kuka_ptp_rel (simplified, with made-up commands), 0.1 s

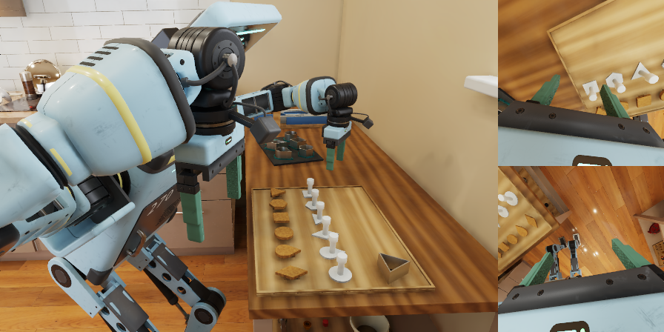R joints 159 57 -87 118 124 -109 68, 378 -261 296, 0 0 -100, 0 -100 0, 110. L joints 124 72 -79 112 -86 101 29, 459 385 123, 0 1 -100, -21 -98 -1, 76. Torso joints 312. Base. Camera 583 -637 549, -35 85 -40, 93 37 -2

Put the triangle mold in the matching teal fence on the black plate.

L: PTP_REL {A1 -0.22, A2 -3.71, A3 0.20, A4 -1.20, A5 -0.51, A6 -0.12, A7 2.85}
